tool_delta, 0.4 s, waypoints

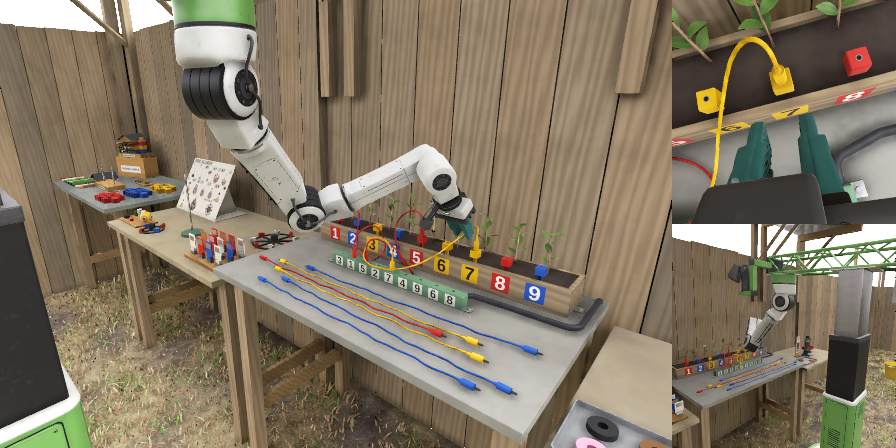R 339 359 1038, 47 79 40, 65 0 -76, 24. Base. Camera 538, 0 30 95, 100 2 0

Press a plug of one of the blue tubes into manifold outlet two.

R463469432502499519520 B500500500
